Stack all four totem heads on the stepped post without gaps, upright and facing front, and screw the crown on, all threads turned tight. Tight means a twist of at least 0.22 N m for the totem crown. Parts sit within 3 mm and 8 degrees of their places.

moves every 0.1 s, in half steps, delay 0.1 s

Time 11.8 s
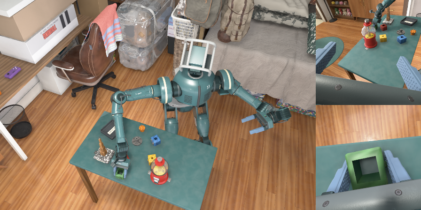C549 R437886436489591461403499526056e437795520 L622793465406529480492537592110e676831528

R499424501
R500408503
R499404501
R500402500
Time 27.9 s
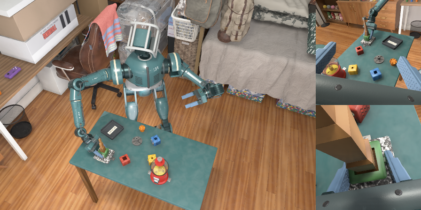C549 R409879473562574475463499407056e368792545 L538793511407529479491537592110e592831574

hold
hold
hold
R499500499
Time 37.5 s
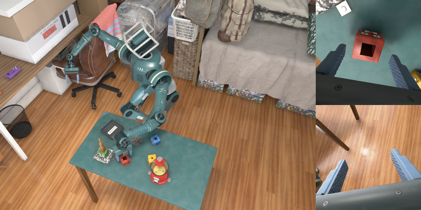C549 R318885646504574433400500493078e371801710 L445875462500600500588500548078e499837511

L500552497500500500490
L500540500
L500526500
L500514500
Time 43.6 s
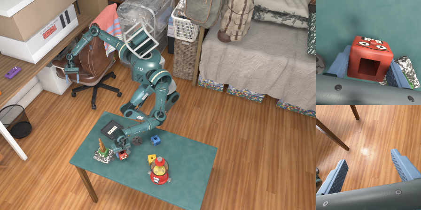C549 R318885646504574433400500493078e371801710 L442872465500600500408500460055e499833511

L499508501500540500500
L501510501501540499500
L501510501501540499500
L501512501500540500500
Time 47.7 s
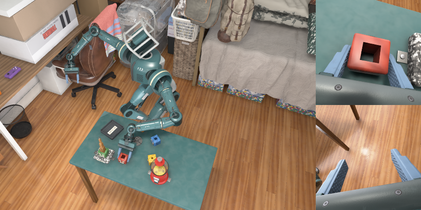C549 R318885646504574433400500493078e371801710 L441886463475571434407500536057e528839515

hold
hold
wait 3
L500484500
L500464500
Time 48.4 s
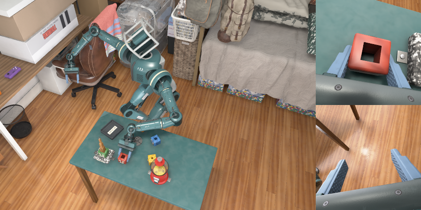C549 R318885646504574433400500493078e371801710 L442886463474571434407500536055e528839515

L497434506
L493414516
L486400531
L477400548
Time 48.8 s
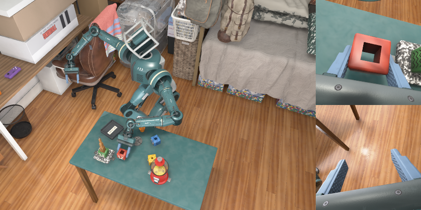C549 R318885646504574433400500493078e371801710 L441871465474571434407500536055e529836514

L471404562
L468408568
L467412572e444478488
L464414575
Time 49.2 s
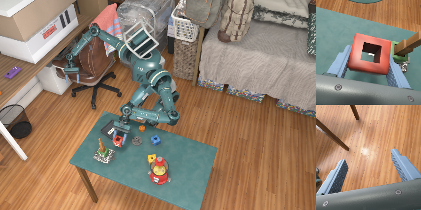C549 R318885646504574433400500493078e371801710 L435852478474571434407500536055e522833512

L459414569497502500500
L450416560499504499500
L438418539500502500500
L429428517500498500500
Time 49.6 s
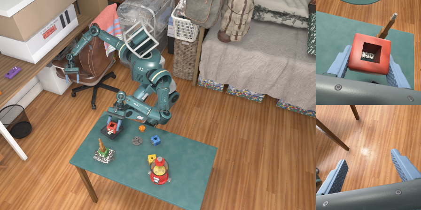C549 R318885646504574433400500493078e371801710 L425834492473571434408501538055e507828510

L441456494500496500500
L462484479
L483498480
hold
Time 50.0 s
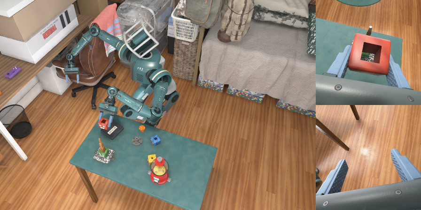C549 R318885646504574433400500493078e371801710 L415826490475571434407501536055e492823511

hold
hold
L496502484
L489504466
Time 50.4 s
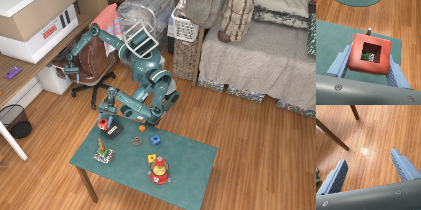C549 R318885646504574433400500493078e371801710 L414826489475571434407500536055e492823511

L479506442500500503500
L472508429
L476506436
L485504453499498501500
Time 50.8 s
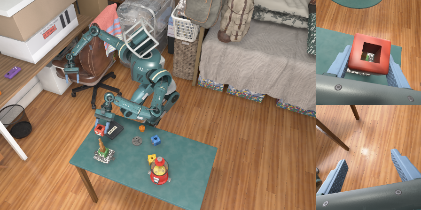C549 R318885646504574433400500493078e371801710 L410828477474571434407499536055e491824512

L492504472
L494510486
L497522494
L499534499
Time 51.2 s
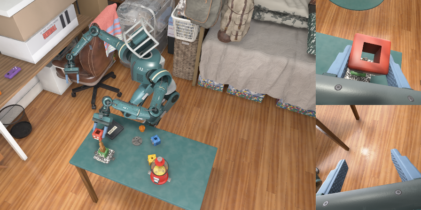C549 R318885646504574433400500493078e371801710 L408829472474570434407499535055e489824512

L500554500
L500570500
L500582500500502500500
L500582500e520528497
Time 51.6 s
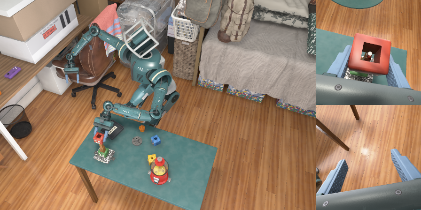C549 R318885646504574433400500493078e371801710 L408841472474570434406499535055e492829512

L501570501
L501554501
L499540501
L500536500
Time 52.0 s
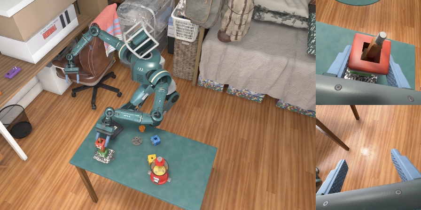C549 R319885646504574433400500493078e371801710 L408855472474570434407499536055e495834511

L500536500
L500540500
L501544501
L501540501
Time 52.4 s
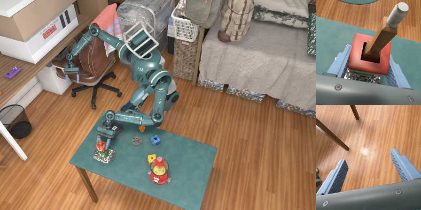C549 R318885646504574433400500493078e371801710 L408863472474570434407499536055e496837511

L500530503
L500522503
L500512503
hold
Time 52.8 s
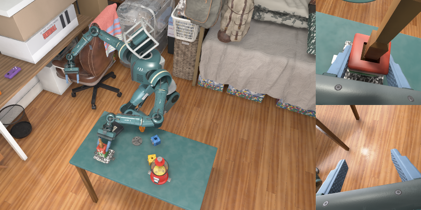C549 R318885646504574433400500493078e371801710 L408868471474570433407499536055e497840512

hold
L500506503503500500522
hold
hold
hold
